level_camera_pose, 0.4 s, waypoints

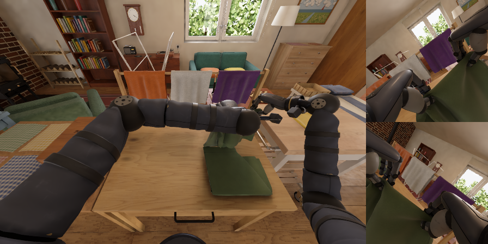R 327 345 468, -28 90 34, -44 -44 78, 3, tips 13 30 124, 21 49 125, 2 48 126, -13 48 122, -28 88 110. L 191 345 424, 6 90 44, 1 44 -90, 2, tips 18 -33 124, 22 -52 126, 5 -49 125, -12 -47 122, -28 -49 109. Base. Head 0 41. Camera 1437, 0 66 75, 100 0 0
R582586367472590534456456578003t500500500i500500500m500500500r500500500l500500500 L548586356506590544501544410002t500500500i500500500m500500500r500500500l500500500 B500500500 E500500

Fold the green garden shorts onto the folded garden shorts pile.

R581586367472590534455457578000t506537483i497478489m503489494r500499499l500501500 L547586356507590544501544410000t501464482i497524488m500509495r499500500 B500500502
